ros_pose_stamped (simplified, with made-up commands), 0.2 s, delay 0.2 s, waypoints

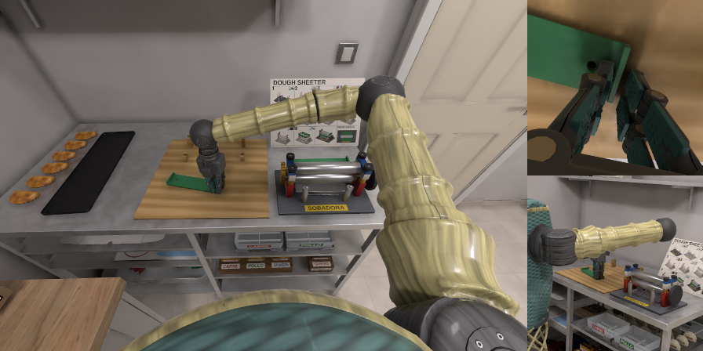R 687 -35 897, 0 -1 -100, -52 -86 1, 16. Base. Head -19 45. Camera 127 -27 1492, 66 -23 -71, -32 -95 0
pose: {position: {x: 0.6867, y: -0.0354, z: 0.8975}, orientation: {x: 0.963, y: -0.269, z: 0.001, w: 0.003}}
gripper: {position: 0.0160}
base: {forward: 0.0000, left: 0.0000, turn_left: 0.000}
head: {pan: -0.330, tilt: 0.791}

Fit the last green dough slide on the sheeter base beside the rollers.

pose: {position: {x: 0.6859, y: -0.0353, z: 0.8932}, orientation: {x: 0.963, y: -0.269, z: -0.001, w: 0.000}}
head: {pan: -0.322, tilt: 0.790}
